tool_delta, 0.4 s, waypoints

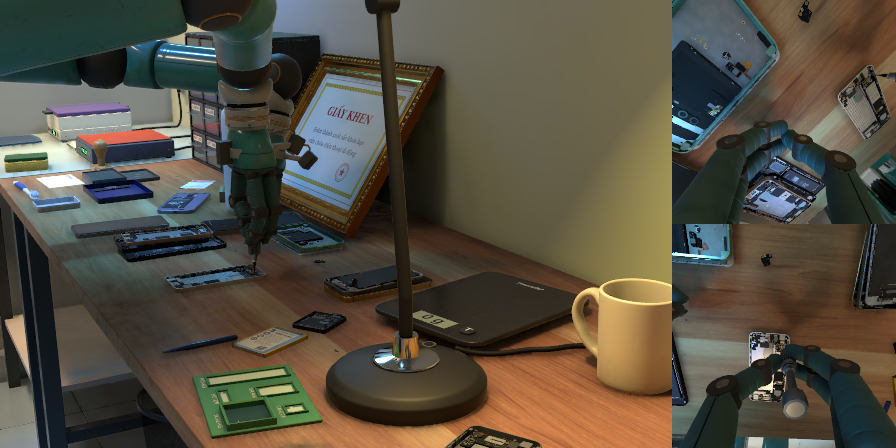R -122 324 1237, 1 100 0, 55 0 -84, 4, tips 0 -10 145, 12 10 146, -12 13 145. L -137 353 1381, -20 95 -23, -34 -29 -90, 0, tips 0 6 145, 12 -4 146, -12 -3 146. Base. Camera 391, -1 25 97, 100 2 0

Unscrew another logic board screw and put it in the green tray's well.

R500500504500500500496t500514493i500494497m500484493 L500500500499500500500t500498499i500502499m500502500 B499500500
